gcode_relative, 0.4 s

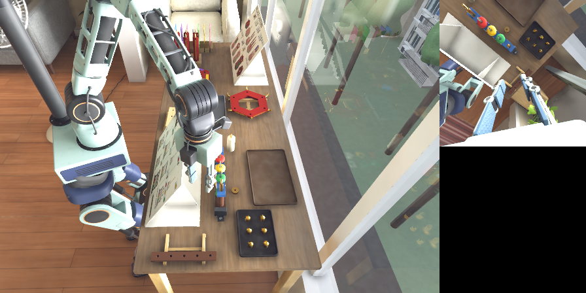R 270 -355 295, 0 0 -100, 56 -83 0, 42. Base. Camera 140 -758 921, 27 60 -75, 92 -39 2

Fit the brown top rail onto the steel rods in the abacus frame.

G91 G1 X-51.5 Y-43.8 Z-38.8 A0.0 B-0.3 C-16.3 S42.1
